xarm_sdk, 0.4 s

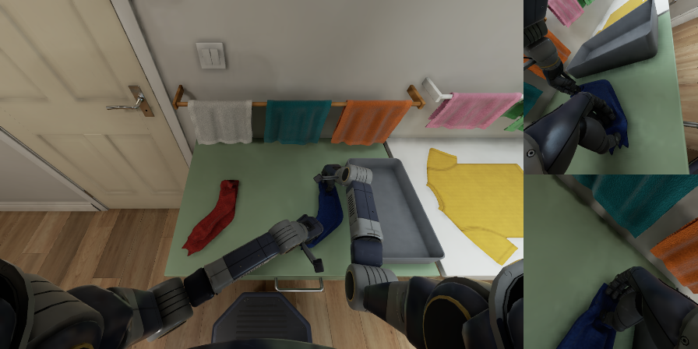R 570 -262 819, -3 0 -100, 100 5 -3, 29, tips 15 22 124, 21 66 125, 4 66 125, -13 67 122, -27 68 109. L 347 -163 819, 1 -3 -100, -62 79 -3, 23, tips 15 -28 124, 21 -66 125, 4 -66 125, -12 -67 122, -28 -68 109. Base. Head 0 55. Camera 105 -1 1559, 57 0 -82, 0 -100 0
right.set_servo_cartesian([569.9, -262.4, 819.3, -178.3, 0.0, 92.9])
right.set_gripper_position(253)
right.move_thumb(15.0, 22.4, 124.2)
right.move_index(21.1, 65.8, 125.1)
right.move_middle(4.0, 66.1, 125.1)
right.move_ring(-12.6, 66.5, 121.7)
right.move_little(-27.5, 68.3, 109.3)
left.set_servo_cartesian([346.8, -163.3, 819.1, -178.3, -0.4, -142.0])
left.set_gripper_position(206)
left.move_thumb(15.1, -27.8, 124.3)
left.move_index(20.8, -65.8, 124.9)
left.move_middle(4.0, -66.3, 124.9)
left.move_ring(-12.4, -66.6, 121.6)
left.move_little(-27.7, -68.2, 109.5)
base.move(0.0, 0.0, 0.0)
head.move(0.0, 55.0)

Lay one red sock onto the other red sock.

right.set_servo_cartesian([575.6, -262.7, 819.8, -177.4, -0.2, 92.9])
right.set_gripper_position(297)
right.move_thumb(15.0, 22.7, 124.7)
right.move_index(21.1, 71.2, 125.1)
right.move_middle(4.0, 70.6, 125.1)
right.move_ring(-12.6, 71.1, 121.7)
right.move_little(-27.5, 73.0, 109.3)
left.set_servo_cartesian([343.4, -160.2, 819.5, -177.3, -0.3, -142.0])
left.set_gripper_position(291)
left.move_thumb(15.0, -23.2, 124.3)
left.move_index(20.8, -70.4, 124.9)
left.move_middle(4.0, -70.8, 124.9)
left.move_ring(-12.4, -71.2, 121.6)
left.move_little(-27.7, -73.7, 109.5)
base.move(-0.2, 0.0, 0.0)
